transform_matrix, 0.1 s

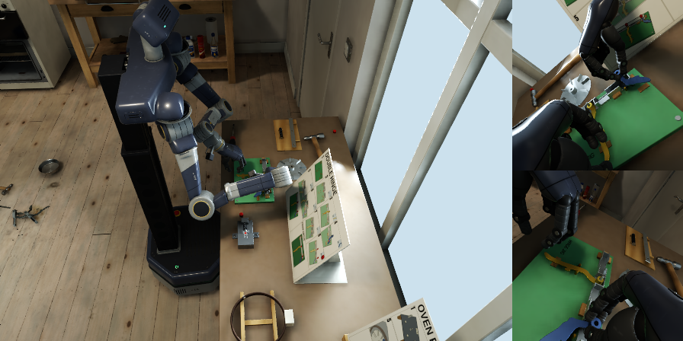R 403 -229 910, -17 6 -98, 19 98 3, 4, tips 15 35 124, 23 52 125, 7 57 125, -10 43 56, -22 42 51. L 277 -133 933, 0 0 -100, -100 9 0, 22, tips 15 -28 124, 23 -66 125, 7 -65 125, -10 -40 66, -21 -39 59. Base. Camera 218 -1193 2077, 10 67 -74, 99 -14 0
right matrix: -0.967 0.190 -0.168 0.403 0.182 0.981 0.064 -0.229 0.177 0.031 -0.984 0.910; gripper: 0.004; thumb: 0.015 0.035 0.124; index: 0.023 0.052 0.125; middle: 0.007 0.057 0.125; ring: -0.010 0.043 0.056; little: -0.022 0.042 0.051
left matrix: -0.090 -0.996 0.003 0.277 -0.996 0.090 0.002 -0.133 -0.003 -0.003 -1.000 0.933; gripper: 0.022; thumb: 0.015 -0.028 0.124; index: 0.023 -0.066 0.125; middle: 0.007 -0.065 0.125; ring: -0.010 -0.040 0.066; little: -0.021 -0.039 0.059
base: 0.000 0.000 0.000

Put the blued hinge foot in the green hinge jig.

right matrix: -0.967 0.191 -0.168 0.403 0.182 0.981 0.064 -0.228 0.177 0.031 -0.984 0.905; gripper: 0.000; thumb: 0.015 0.052 0.118; index: 0.023 0.050 0.124; middle: 0.005 0.043 0.118; little: -0.021 0.042 0.051
left matrix: -0.090 -0.996 0.003 0.277 -0.996 0.090 0.002 -0.132 -0.003 -0.003 -1.000 0.933; thumb: 0.015 -0.027 0.124; index: 0.023 -0.065 0.125; middle: 0.006 -0.065 0.125; ring: -0.010 -0.041 0.065
